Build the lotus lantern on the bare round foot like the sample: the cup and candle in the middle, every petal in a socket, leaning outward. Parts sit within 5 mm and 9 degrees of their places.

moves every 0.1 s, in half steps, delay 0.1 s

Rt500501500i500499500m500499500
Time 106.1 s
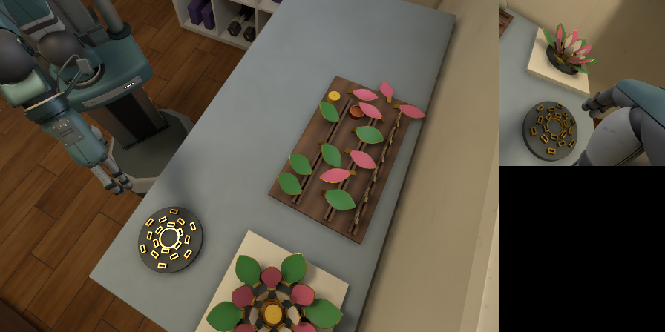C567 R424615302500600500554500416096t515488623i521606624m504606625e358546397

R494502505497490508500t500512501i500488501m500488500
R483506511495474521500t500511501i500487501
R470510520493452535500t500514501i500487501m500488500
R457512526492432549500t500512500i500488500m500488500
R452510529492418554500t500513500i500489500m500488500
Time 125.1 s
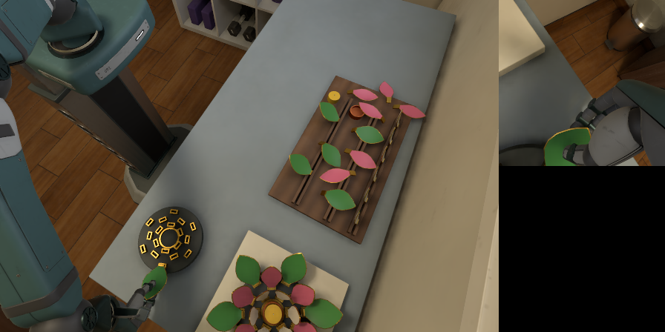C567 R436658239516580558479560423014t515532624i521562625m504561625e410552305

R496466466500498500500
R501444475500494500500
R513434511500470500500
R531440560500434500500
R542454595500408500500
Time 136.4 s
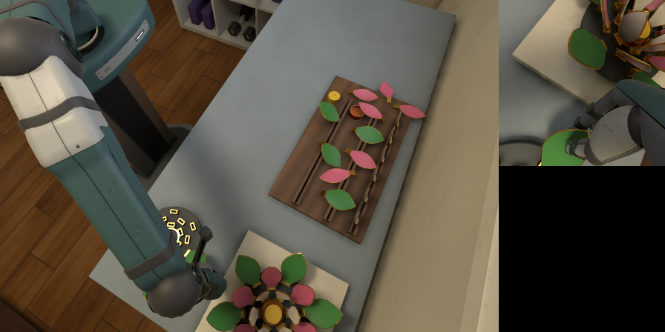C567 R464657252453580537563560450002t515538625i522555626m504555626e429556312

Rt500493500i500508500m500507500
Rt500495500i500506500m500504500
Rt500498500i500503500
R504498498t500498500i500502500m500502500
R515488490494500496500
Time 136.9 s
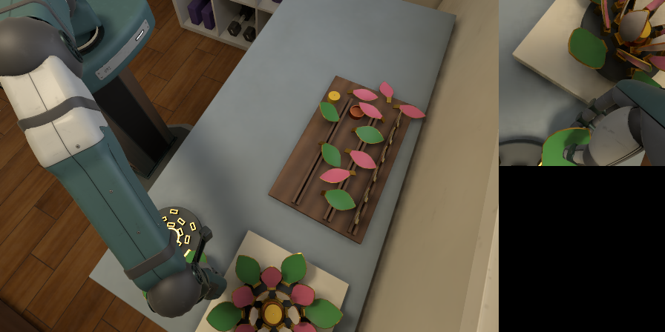C567 R464657252453580537563560450015t515532625i521562626m504561625e429556312

R528474484486498491500
R532446492485492492500
R532428515488480495500
R536432562494452501500
R542450609498426505500
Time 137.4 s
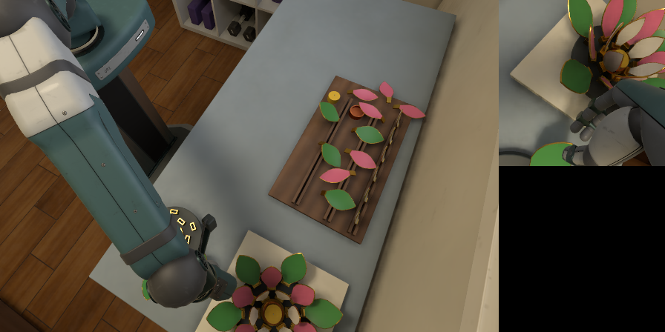C567 R472646252454586524571551452018t515530625i522563626m504563625e430547316

R550466632499410507500
R554478636500402509500
R557486637500398509500
R561492635499396507500
R566494633499396507500
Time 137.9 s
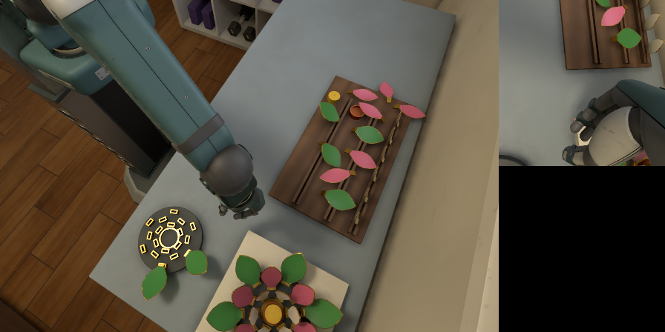C567 R485638285448582477580556520018t515530625i522563626m504563625e437528335

R569498629499398507500
R569500626499400507500
R569502622499402507500
R570502619498406505500
R573504615498408505500
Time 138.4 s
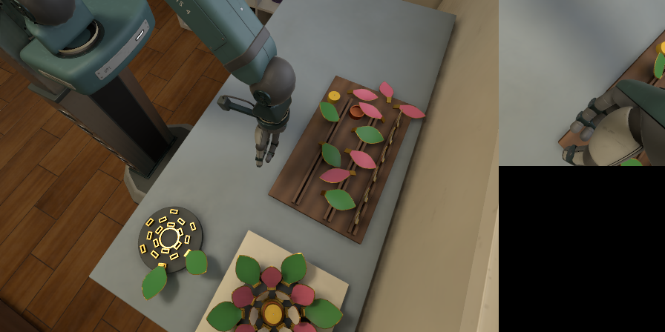C567 R504638317483579441530561574018t515530625i522563626m504563625e445522353

R573506615500412504500
R572508614499414503500
R569510613499418503500
R567512612499420503500
R567518612499422503500
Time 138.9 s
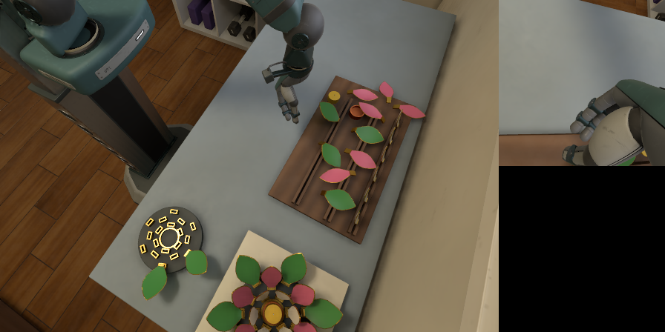C567 R524640347528579446466561572018t515530625i522563626m504563625e453525369

R563524609499424503500
R554542596499436503500
R545560574501450502500
R537558533500472500500
R530544501
